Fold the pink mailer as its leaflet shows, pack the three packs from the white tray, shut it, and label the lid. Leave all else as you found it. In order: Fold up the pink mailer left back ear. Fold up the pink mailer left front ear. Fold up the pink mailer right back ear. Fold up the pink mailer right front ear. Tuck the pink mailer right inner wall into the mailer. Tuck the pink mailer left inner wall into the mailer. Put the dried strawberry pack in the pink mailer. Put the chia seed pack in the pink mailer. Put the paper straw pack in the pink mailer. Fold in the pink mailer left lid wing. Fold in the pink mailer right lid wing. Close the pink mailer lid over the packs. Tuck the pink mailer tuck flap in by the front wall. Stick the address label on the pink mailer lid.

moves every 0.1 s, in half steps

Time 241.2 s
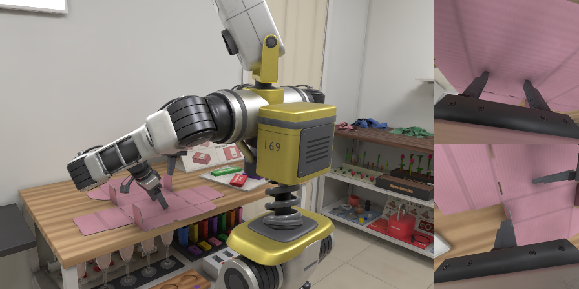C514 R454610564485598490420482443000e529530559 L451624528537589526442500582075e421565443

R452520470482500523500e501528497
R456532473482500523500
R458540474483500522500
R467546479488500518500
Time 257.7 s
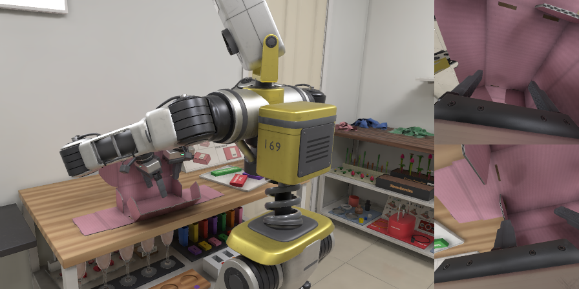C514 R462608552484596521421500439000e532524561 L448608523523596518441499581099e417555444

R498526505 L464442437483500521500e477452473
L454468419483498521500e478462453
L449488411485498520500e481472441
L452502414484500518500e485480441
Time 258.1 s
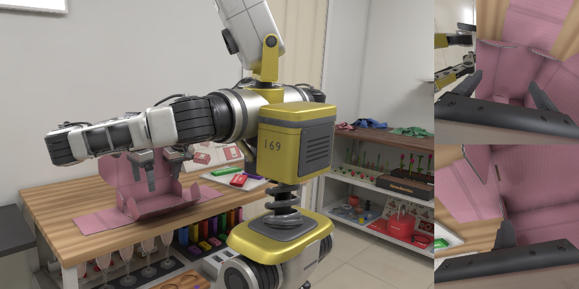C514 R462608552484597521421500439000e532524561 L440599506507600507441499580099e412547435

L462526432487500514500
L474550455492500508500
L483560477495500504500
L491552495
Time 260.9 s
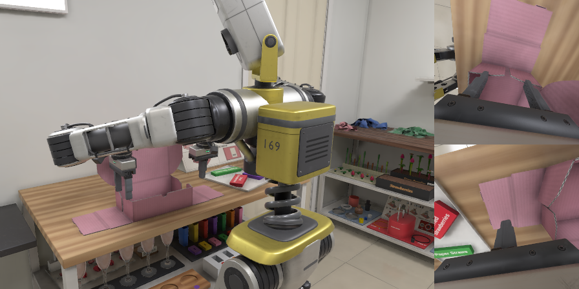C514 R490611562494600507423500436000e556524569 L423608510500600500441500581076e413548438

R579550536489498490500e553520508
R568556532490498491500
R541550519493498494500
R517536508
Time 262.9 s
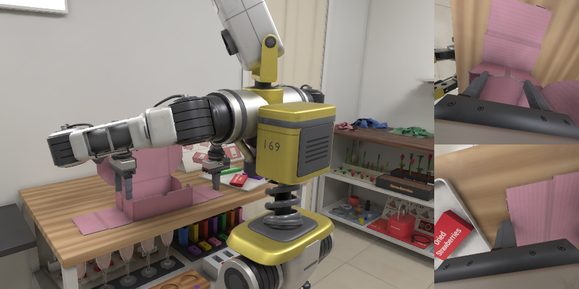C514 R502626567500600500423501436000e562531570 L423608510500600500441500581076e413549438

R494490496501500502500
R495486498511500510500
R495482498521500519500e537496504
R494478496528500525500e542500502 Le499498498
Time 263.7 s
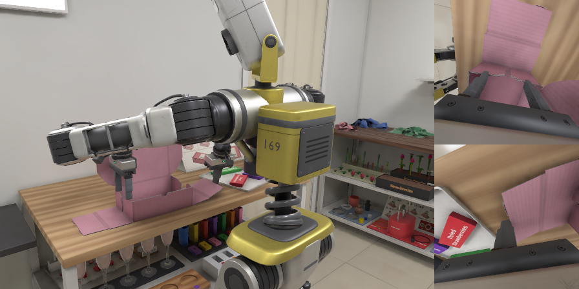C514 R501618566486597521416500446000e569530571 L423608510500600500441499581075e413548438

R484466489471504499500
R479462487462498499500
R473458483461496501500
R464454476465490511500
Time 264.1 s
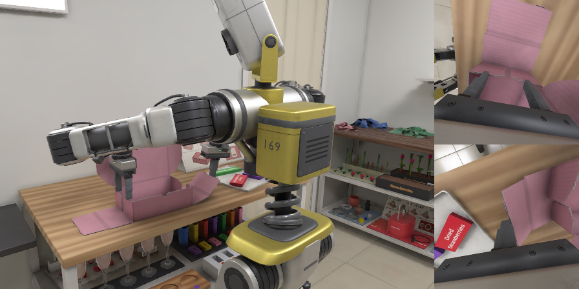C514 R498611563487599499416488447000e571527570 L423608510500600500441499580075e413548438

R458452472471486519500
R453454468476488521500
R453458468484496518512e496496500
R453468468492500512500e478492501
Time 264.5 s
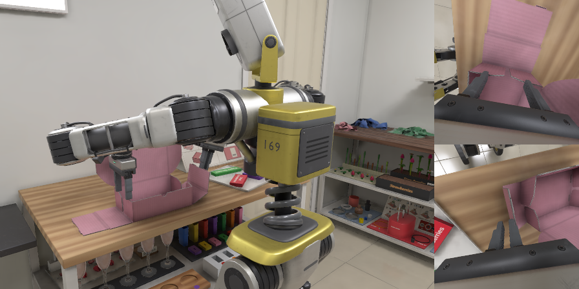C514 R488600556474595481423467445012e571527570 L423608509500600500441500581076e413548438

R453478468498500505512e465488500
R453488468
R454496470498500501513
R458500472
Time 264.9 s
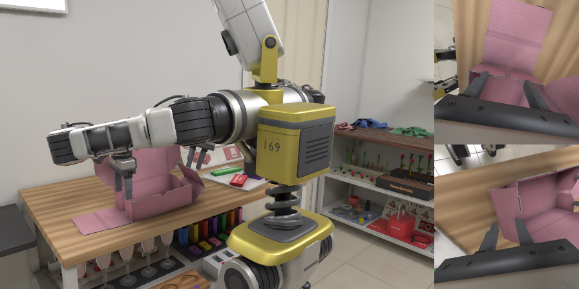C514 R478598549472594480424466445036e563526570 L424608509500600500441500581075e413548438

R464506476500500500516
R470514480
R476524484500500500516
R479532487
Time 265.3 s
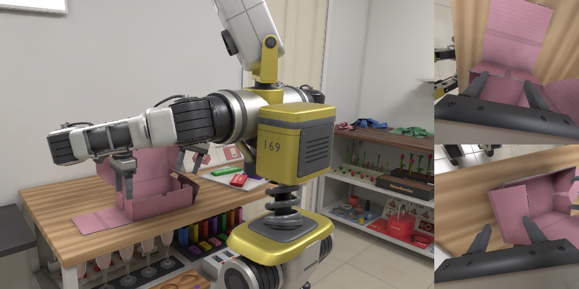C514 R472601545472594480424466445068e556527569 L424608510500600501441499581076e413548438

R479534487500500500508
R482534488
R485528491
R485518491498500501500
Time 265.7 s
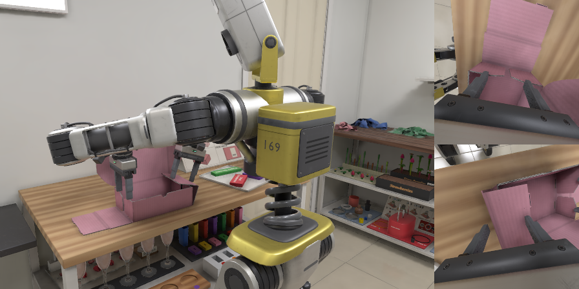C514 R469607543472594480424466445076e551531568 L424608510500600501441499580075e413548438

R484508489499500503484 L499518494498500501493
R478502483500500500500e475496493
R472504481503500497486e460494489
R483516490508500488500e460494487
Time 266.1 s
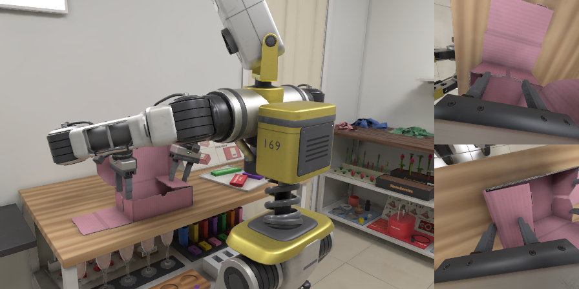C514 R465608540473595481423467445048e546531567 L424608509499600501441499580068e413547438

R498528501514500481500e454494485
R503538501516500476500
R503540501517500473500
R501538502519500472500
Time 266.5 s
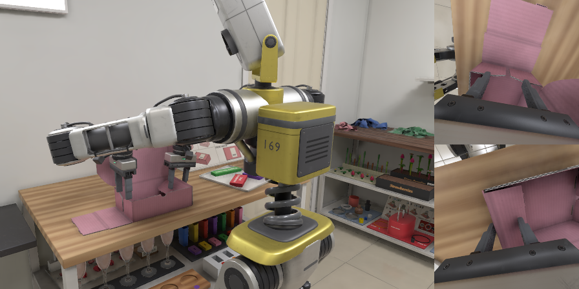C514 R465615540490599493420488442047e535530563 L424608509499600501441499580068e413548438

R502540504519500474500
R506538504513500484500
R509532507504500494487
R510526509
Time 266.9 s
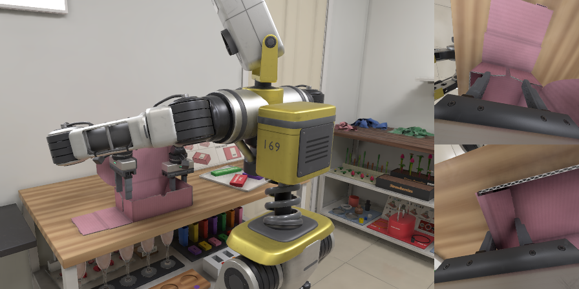C514 R466622540500600500419500441034e528533559 L424608509499600501441499580068e413548438

R508516508500500500490
R508506508502500499492
R508504509501500497490
R510500509501500497490
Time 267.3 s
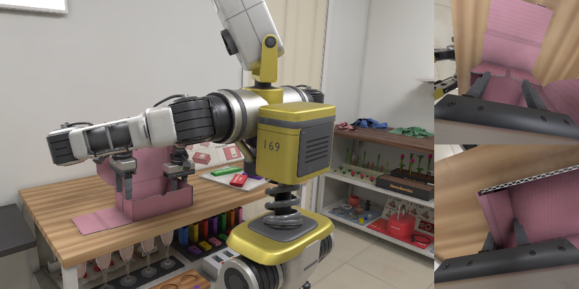C514 R467622541499600499419499441026e529534559 L424608509499600501441499580068e413548438

R511496510501500497490
R508494509501500497490
R506494508501500497490
R504494505501500497492
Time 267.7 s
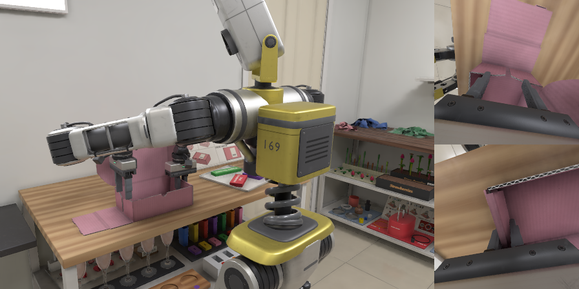C514 R469621542499600499419499441012e530533560 L424608509499600501441499580068e413548438

R502496504501500497493
R499496503502500499495
R499498503502500499495
R499498503500500500495
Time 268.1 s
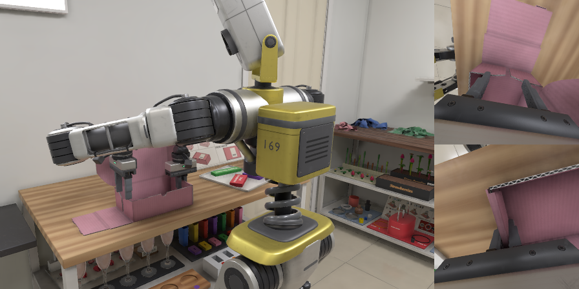C514 R469621542501600500419501441009e530533560 L423608509499600501441499580068e413548438

hold
hold
R498504501499500503506
R498510501
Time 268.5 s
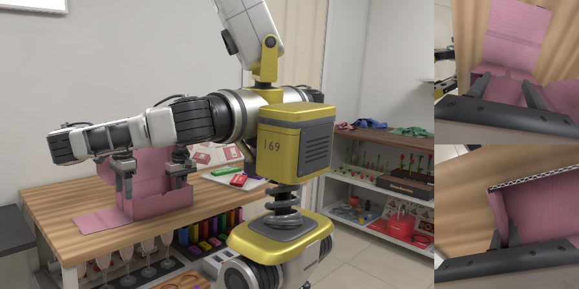C514 R469622542501600500419500441009e530533560 L424608509499600501441499580068e413548438

R498514501
R498516501
R498522501
R498524501500500500515
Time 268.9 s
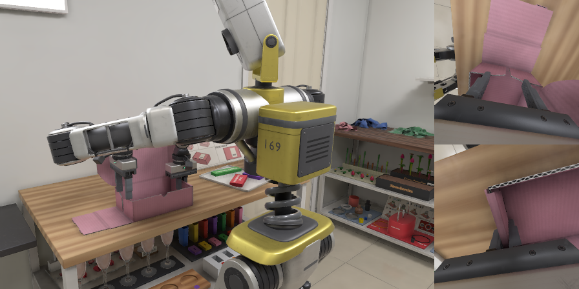C514 R469623543500600500419500441023e530534560 L424608509499600501441499580068e413548438

R500520500
R498498501
R498482501e498484501
R498472501e501474502
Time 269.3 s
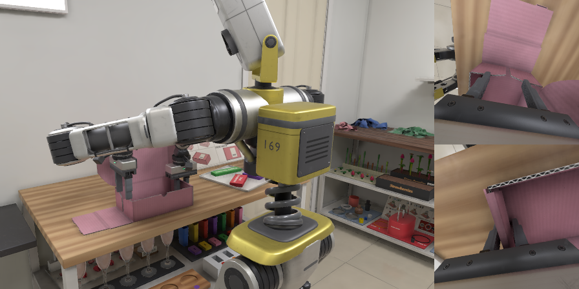C514 R469623543500600500419500441024e530534560 L424608509499600501441499580068e413548438

R497452499
R498432501
R500426500
R500430500
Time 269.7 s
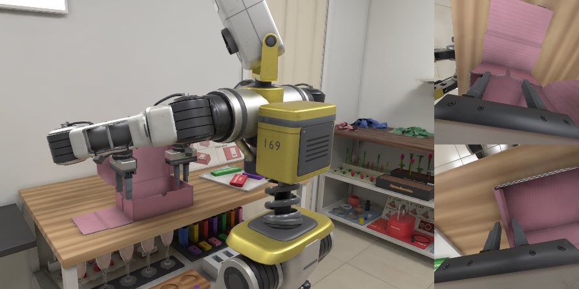C514 R469609542500600500419500441024e532526561 L424608509499600501441499580068e413547438

R497452497
R492476497500500500476
R494498496
R496510500
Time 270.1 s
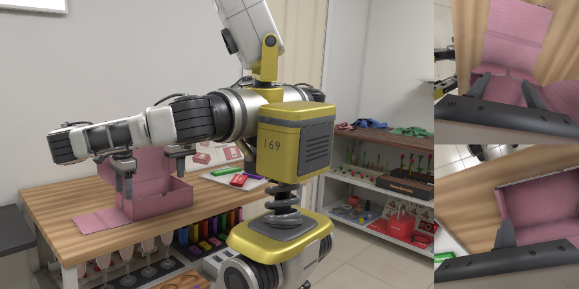C514 R468604542500600500419500441000e533523561 L424608509499600501441499580068e413547438

R498518501
R498520501
R498524501e494504496
R498524501e494504496
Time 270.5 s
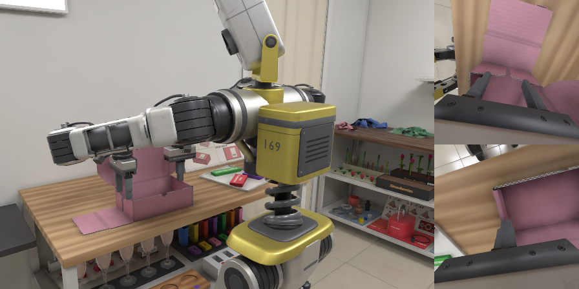C514 R468607542499600500419500441000e532524561 L424608509499600501441499580068e413548438

R501528502e495512498
R501534502
R501534502
hold
hold
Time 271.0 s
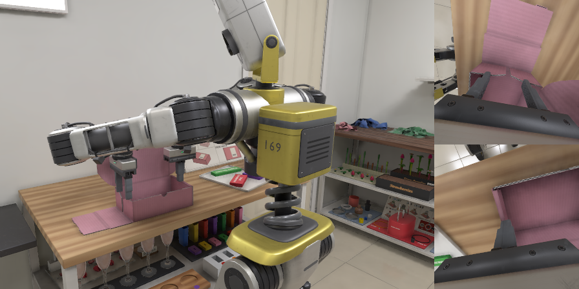C514 R468607542499600500419500441000e531525560 L424608509499600501441499580068e413548438

R498512496499492498500 L506512499
R495490489499482498500 L512508502
R489476479498472501500 L512498503
R486468478500466504500 L508486499499498498460
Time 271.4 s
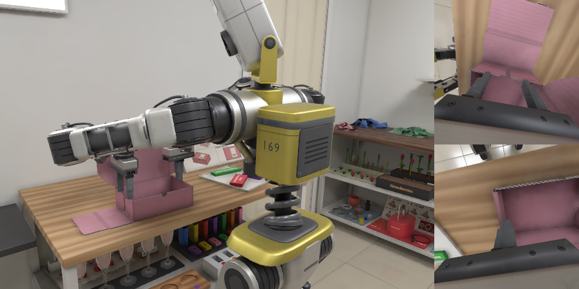C514 R467605539500600500427500432000e531524560 L425608510499600500441500580068e413548439

R489476481501464506500 L494476492500492500460
R494488485499462507500 L482474484500486500460
R493494488498464505500 L476484480502476499464
R493498488498464505500e497496499 L473496479500466500500
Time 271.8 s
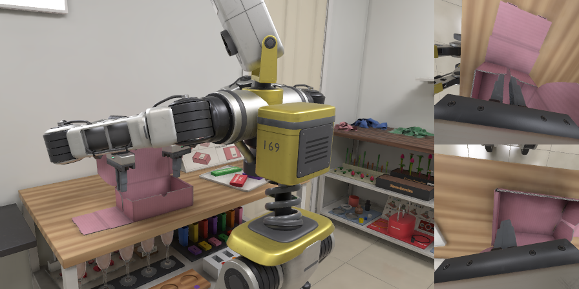C514 R465601536496600499445497417000e531523560 L423603508500600500435500576013e412546436

R492500486500464504500e497500499 L471508478500462500500
R492500486501464506500e497502499 L466512476500462500500
R494504485498464505500 L463516475500462500500
R493502488498464505500 L461516475500462500500
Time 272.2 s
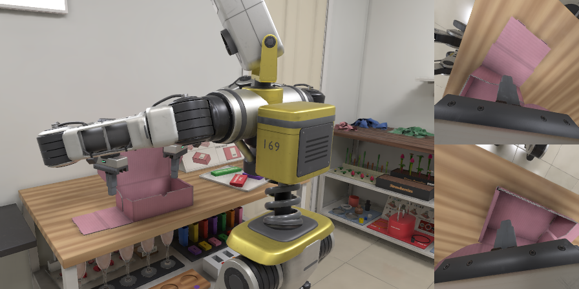C514 R463601533493600497473495404000e531523560 L415605502500600500414500552000e412546430

R491504489499464507500 L464518476500462500500
R492504491501464506500 L467516479500462500500
R494508492500464504500 L467516479500462500500
R492510491498464505540 L467516479500462500500
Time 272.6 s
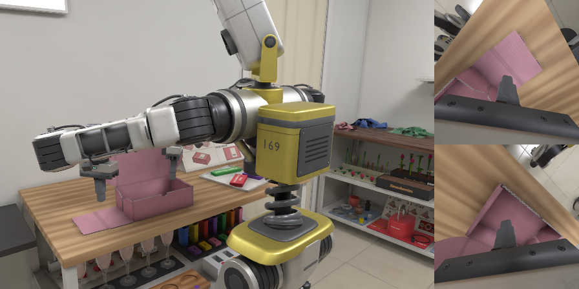C514 R462602531490599494500494400000e531525560 L408609497500600500403500525000e412547425

R487516490499464509540 L466518477500462500500
R486522493500466511535e495512498 L467518479500462500500
R485532496502466510500e495518498 L467516479500462500500
R485538500502466510500e494528496 L466516477500462500500
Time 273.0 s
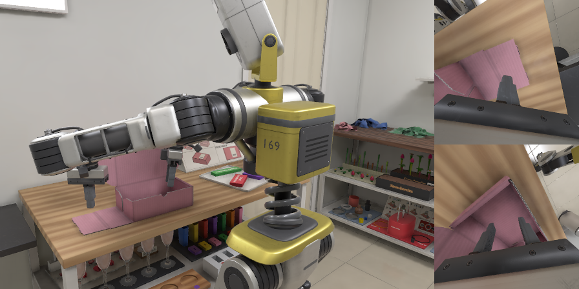C514 R459607529485598491526495404050e530529560 L400612493500600500400500497000e412548422

R486548504500466511500e499534498 L466518476500462500500
R486550508500464511500e499536498 L464520476500462500500
R489550509500464511500 L464524476500462500500
R490542507500468511500 L467524479500462500500
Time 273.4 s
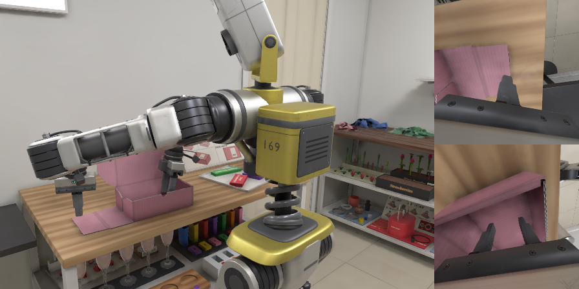C514 R456617530481597486551498414050e530537559 L393617487500600500405500469000e412550419

R493536503501480508500 L474520485501464502500e501498497
R496536502 L482522488498466501500
R498532501 L488528492500478500500
R500524500 L494530496500492500500
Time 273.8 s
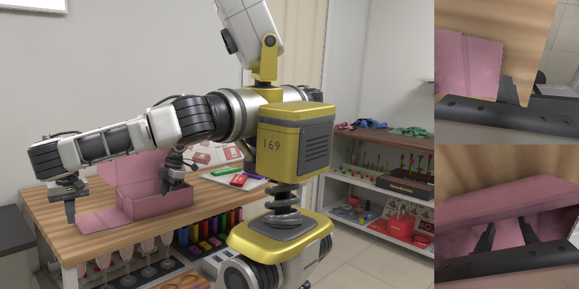C514 R455625531479597485559500419050e529542558 L388622485500600500415500447000e413550419

R500514500 L497520497
R501516502 L498510501
L498506501
hold
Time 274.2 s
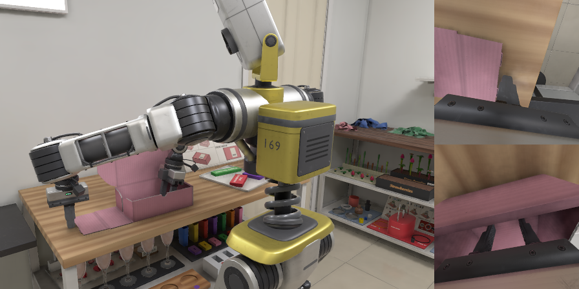C514 R455625531479597485559500419050e529542558 L388624484500600500415500447000e413552419

hold
hold
L502506504
L505512507
L511510510
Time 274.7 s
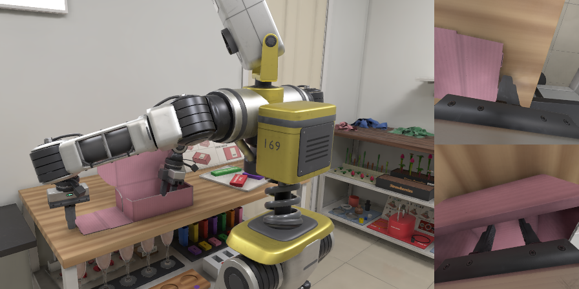C514 R455625531479597485559500419050e529542558 L389626485500600500415500447000e413552420

L512504512
L508498509
L502492506503500501500
L502486506514500507500
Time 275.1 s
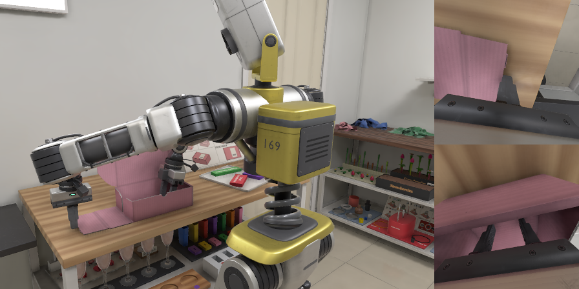C514 R455625531479597485559500419050e529542558 L390625486499600500415499447000e413552420

L502482506526500515500
R500516500 L505480507532500519500
L507478506531498517500
L509476505519486509500
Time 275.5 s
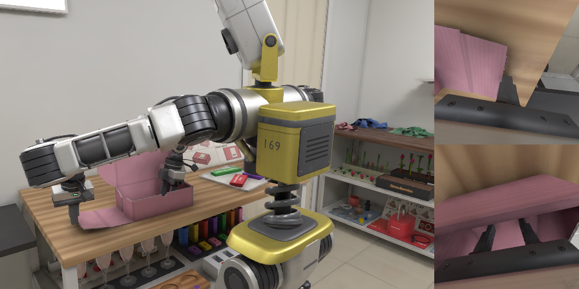C514 R455625531479597485558500419050e529542558 L390622486487598517416499446000e414550408

L511476504506474499500
L512472508496482485500
L514468512490496472500
L518464516487502464500
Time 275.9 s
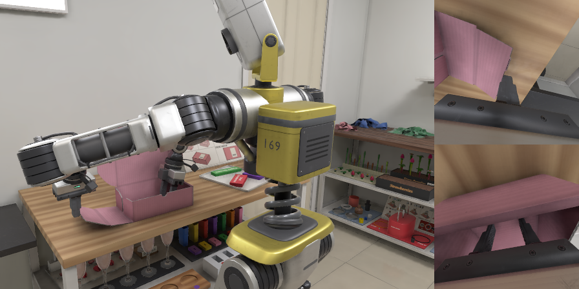C514 R455625531479597485559500419050e529542558 L392615487492598517423505436000e414548409

L524460520489504464500
L533456527498510464500
L538454534507516466500
L544454536514512472500
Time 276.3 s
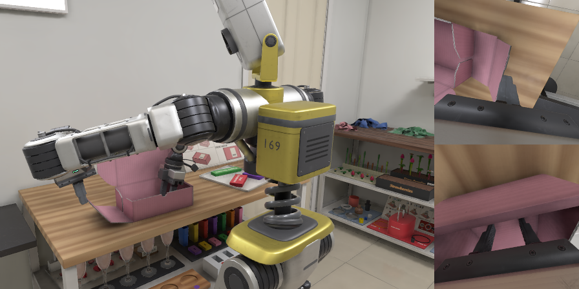C514 R455625531479597485558500419050e529542558 L398606492518597514422522441000e412548416

L544456537515504478512e498494505
L545466535510500487500e497492508
L544480536504500494513
L544490536
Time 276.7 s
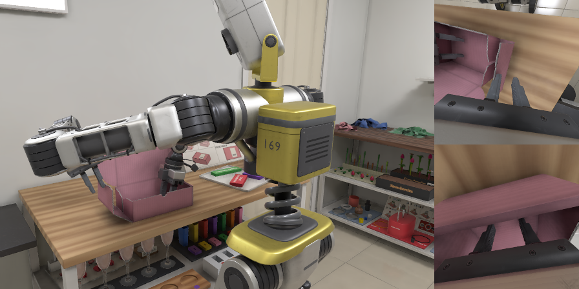C514 R455625531479597485558500419050e529542558 L408598499528594520424534444024e412547418

L542496532500500500512
L537502530
L533508527500500500516
L527518523
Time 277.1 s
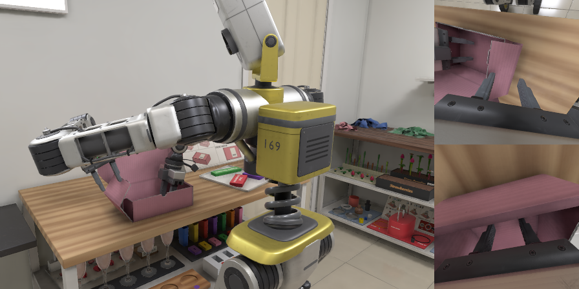C514 R455625531479597485558500419050e529542558 L417598505528594520424534445051e412548423

L521526517500500500516
L517534514
L517536514500500500508
L514534513
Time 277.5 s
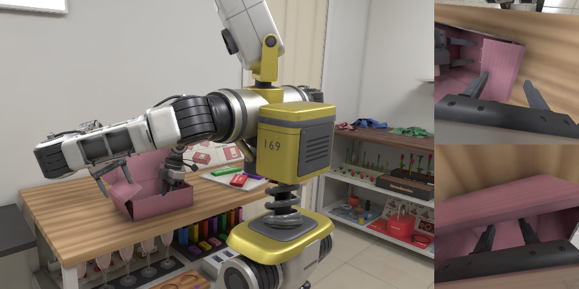C514 R455625531479597485558500419050e529542558 L421604508527594521424534445075e413551425

L514528512
L511518510499500498500
L514508512501500497484
L521502517500500500500
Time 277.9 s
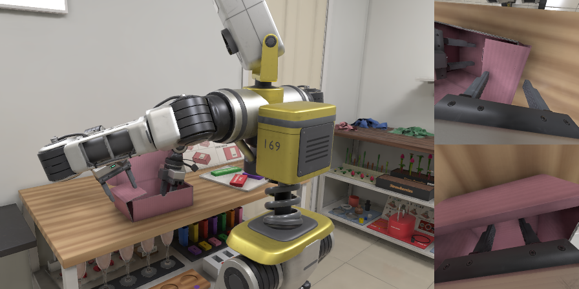C514 R455625531479597485558500419050e529542558 L424608510528594521424535445073e413553427

L526504519497500503487
L514516513491500510500
L499530503486500519500e501496528
L498540501483500522500e503496533
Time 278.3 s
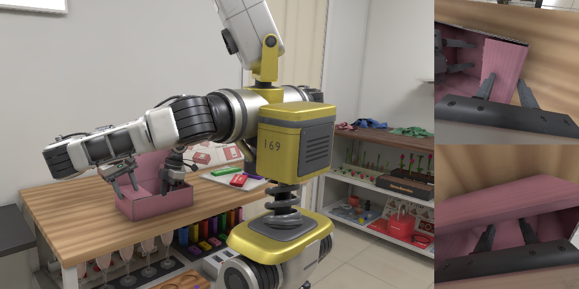C514 R455625531479597485558500419050e529542558 L427610513521597516422526443047e414553432

L500542500481500526500
L498540501481500526500
L497542499482500525500
L492540497489500516500
